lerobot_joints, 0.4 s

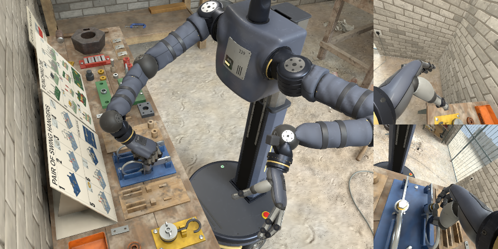R joints 68 1 -69 50 96 -95 -96, 518 47 62, 0 0 -100, -80 60 -1, 8, tips 17 31 107, 18 63 108, 6 43 74, -10 40 66, -22 39 59. L joints 70 105 -76 136 35 -69 156, 448 483 247, 78 -13 -61, -4 -99 15, 96, tips 15 12 123, 21 -106 124, 4 -106 125, -13 -107 122, -28 -104 102. Torso joints 739. Base. Camera 864 797 1025, -41 -60 -69, -84 54 3
{"right_j1.pos": 67.9, "right_j2.pos": 0.7, "right_j3.pos": -68.8, "right_j4.pos": 50.2, "right_j5.pos": 96.4, "right_j6.pos": -95.3, "right_j7.pos": -95.8, "right_grip.pos": 8, "right_thumb_x.pos": 16.9, "right_thumb_y.pos": 30.6, "right_thumb_z.pos": 106.7, "right_index_x.pos": 17.7, "right_index_y.pos": 63.4, "right_index_z.pos": 107.8, "right_middle_x.pos": 6.0, "right_middle_y.pos": 43.3, "right_middle_z.pos": 74.1, "right_ring_x.pos": -9.8, "right_ring_y.pos": 40.3, "right_ring_z.pos": 65.9, "right_little_x.pos": -21.6, "right_little_y.pos": 38.6, "right_little_z.pos": 59.5, "left_j1.pos": 69.9, "left_j2.pos": 105.0, "left_j3.pos": -75.6, "left_j4.pos": 136.1, "left_j5.pos": 35.1, "left_j6.pos": -68.5, "left_j7.pos": 156.2, "left_grip.pos": 100, "left_thumb_x.pos": 15.0, "left_thumb_y.pos": 12.0, "left_thumb_z.pos": 123.1, "left_index_x.pos": 21.1, "left_index_y.pos": -105.7, "left_index_z.pos": 124.2, "left_middle_x.pos": 4.0, "left_middle_y.pos": -106.2, "left_middle_z.pos": 125.3, "left_ring_x.pos": -12.6, "left_ring_y.pos": -106.9, "left_ring_z.pos": 121.5, "left_little_x.pos": -28.2, "left_little_y.pos": -104.4, "left_little_z.pos": 102.2, "t1.pos": 739.3, "forward.pos": 0.0, "left.pos": 0.0, "turn_left.pos": 0.0}

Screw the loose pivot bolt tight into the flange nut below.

{"right_j1.pos": 65.3, "right_j2.pos": 6.0, "right_j3.pos": -67.3, "right_j4.pos": 59.3, "right_j5.pos": 95.2, "right_j6.pos": -87.6, "right_j7.pos": -81.3, "right_grip.pos": 7, "right_thumb_x.pos": 17.4, "right_thumb_y.pos": 29.5, "right_thumb_z.pos": 106.3, "right_index_x.pos": 17.8, "right_index_y.pos": 57.4, "right_index_z.pos": 107.9, "right_middle_x.pos": 6.1, "right_middle_y.pos": 43.6, "right_middle_z.pos": 73.6, "right_ring_x.pos": -9.9, "right_ring_y.pos": 40.2, "right_ring_z.pos": 65.9, "right_little_x.pos": -21.4, "right_little_y.pos": 38.6, "right_little_z.pos": 59.6, "left_j1.pos": 69.9, "left_j2.pos": 104.9, "left_j3.pos": -75.5, "left_j4.pos": 136.2, "left_j5.pos": 35.1, "left_j6.pos": -68.8, "left_j7.pos": 156.2, "left_grip.pos": 100, "left_thumb_x.pos": 15.0, "left_thumb_y.pos": 12.0, "left_thumb_z.pos": 123.1, "left_index_x.pos": 21.1, "left_index_y.pos": -105.7, "left_index_z.pos": 124.2, "left_middle_x.pos": 4.0, "left_middle_y.pos": -106.2, "left_middle_z.pos": 125.3, "left_ring_x.pos": -12.6, "left_ring_y.pos": -106.9, "left_ring_z.pos": 121.5, "left_little_x.pos": -28.2, "left_little_y.pos": -104.4, "left_little_z.pos": 102.2, "t1.pos": 739.1, "forward.pos": 0.2, "left.pos": 0.0, "turn_left.pos": 0.0}
